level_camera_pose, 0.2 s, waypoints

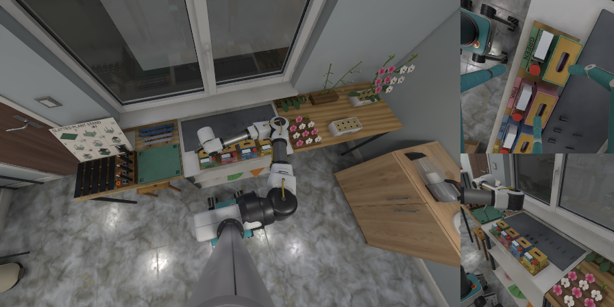R -127 978 377, -2 100 6, -6 -7 100, 113, tips 0 -64 200, 54 32 200, -54 32 200. Base. Camera 1930, 0 93 36, 100 0 0
R468744344498600506494493600113t500500500i500500500m500500500 B500500500

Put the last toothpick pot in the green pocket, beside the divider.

R468734344500600500494500600143t500483500i515509500m485508500
